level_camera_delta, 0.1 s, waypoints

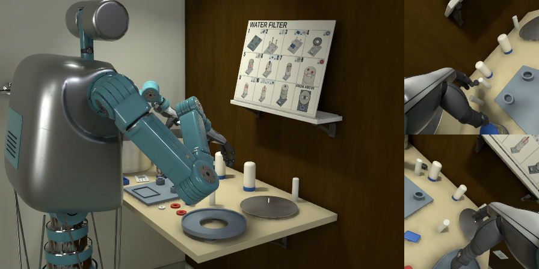R 42 455 1489, 0 100 0, 84 0 54, 96, tips 15 -12 123, 21 106 124, 4 106 125. L -96 454 1835, -1 100 0, -90 -1 -43, 75, tips 15 -2 124, 24 -90 126, 6 -94 125. Base. Camera 618, 0 23 97, 100 -1 0

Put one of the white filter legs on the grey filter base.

R500500500500500500500 L522534547500521499473t500488500i500511500m500516500 B500500500
